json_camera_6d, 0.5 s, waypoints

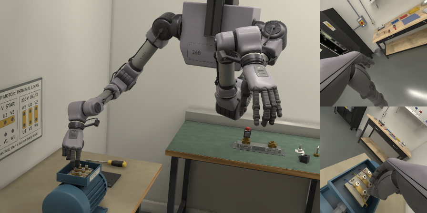R -337 231 1609, -9 96 26, 4 27 -96, 13, tips 15 33 125, 22 61 125, 5 61 126, -11 40 66, -27 37 60. L 249 23 1095, -7 96 25, -24 -27 93, 96, tips 15 12 123, 26 -105 124, 5 -106 125, -16 -106 122, -40 -102 103. Base. Camera 883, 7 -96 -26
{"right": {"position": [-0.337, 0.231, 1.609], "rotation": [0.995, 0.072, 0.063, 0.042, 0.269, -0.962], "gripper": 0.013, "thumb": [0.015, 0.033, 0.125], "index": [0.022, 0.061, 0.125], "middle": [0.005, 0.061, 0.126], "ring": [-0.011, 0.040, 0.066], "little": [-0.027, 0.037, 0.060]}, "left": {"position": [0.249, 0.023, 1.095], "rotation": [-0.969, -0.010, -0.247, -0.236, -0.265, 0.935], "gripper": 0.096, "thumb": [0.015, 0.012, 0.123], "index": [0.026, -0.105, 0.124], "middle": [0.005, -0.106, 0.125], "ring": [-0.016, -0.106, 0.122], "little": [-0.040, -0.102, 0.103]}, "base": [0.000, 0.000, 0.000]}

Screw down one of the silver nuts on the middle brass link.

{"right": {"position": [-0.337, 0.231, 1.607], "rotation": [0.577, -0.170, 0.799, 0.814, 0.207, -0.543], "gripper": 0.013, "thumb": [0.015, 0.033, 0.125], "index": [0.022, 0.061, 0.125], "middle": [0.005, 0.061, 0.126], "ring": [-0.011, 0.040, 0.066], "little": [-0.027, 0.038, 0.059]}, "left": {"position": [0.249, 0.023, 1.095], "rotation": [-0.969, -0.010, -0.247, -0.236, -0.265, 0.935], "gripper": 0.096, "thumb": [0.015, 0.012, 0.123], "index": [0.026, -0.105, 0.124], "middle": [0.005, -0.106, 0.125], "ring": [-0.016, -0.106, 0.122], "little": [-0.040, -0.102, 0.103]}, "base": [0.000, 0.000, 0.000]}
